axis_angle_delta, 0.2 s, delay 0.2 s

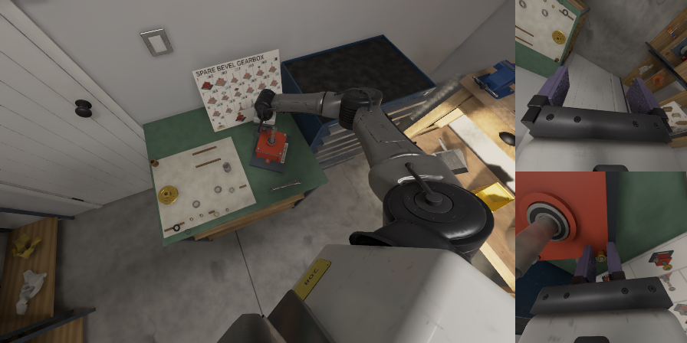R 536 -420 929, 0 0 -100, 81 58 0, 20. L 486 395 1433, 0 0 -100, 0 100 0, 94. Base. Head -45 68. Camera 200 -40 1627, 26 -26 -93, -71 -71 0

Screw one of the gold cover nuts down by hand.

right gripper: 0.7
left position: 0.0 0.0 0.0
base: 0.0 0.0 0.0
